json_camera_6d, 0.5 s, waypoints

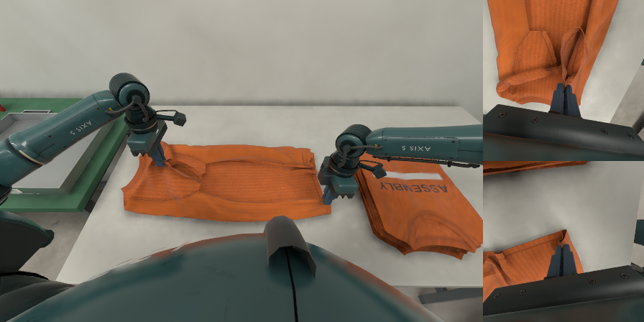R 250 112 582, -1 75 66, 0 66 -75, 3. L -228 0 563, 1 68 73, -8 73 -68, 4. Base. Head 10 50. Camera 1379, 0 -64 -77
{"right": {"position": [0.250, 0.112, 0.582], "rotation": [1.000, 0.003, 0.006, 0.002, 0.662, -0.750], "gripper": 0.003}, "left": {"position": [-0.228, 0.000, 0.563], "rotation": [0.997, 0.052, -0.058, -0.078, 0.730, -0.679], "gripper": 0.004}, "base": [0.000, 0.000, 0.000], "head": [0.176, 0.873]}

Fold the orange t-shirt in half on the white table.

{"right": {"position": [0.250, 0.117, 0.578], "rotation": [1.000, 0.004, 0.006, 0.002, 0.660, -0.751], "gripper": 0.003}, "left": {"position": [-0.228, 0.000, 0.562], "rotation": [0.997, 0.053, -0.058, -0.078, 0.730, -0.679], "gripper": 0.003}, "base": [0.006, 0.001, 0.000], "head": [0.176, 0.872]}
